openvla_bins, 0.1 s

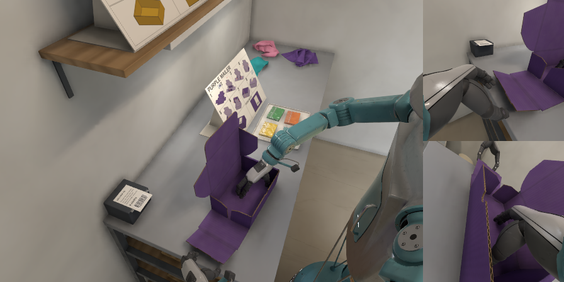R 164 187 1070, 0 73 69, -90 29 -31, 96, tips 16 -10 123, 21 106 124, 4 108 125. L -17 373 847, 38 15 91, 84 36 -40, 66, tips 15 -6 125, 21 -87 125, 4 -87 125. Base. Camera 1667, -2 -73 -68

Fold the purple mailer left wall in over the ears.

128 128 128 128 128 128 232 128 128 128 128 128 128 129 128 129 128 128 128 128 128 128 175 128 128 128 128 128 128 128 128 128 128 128 128
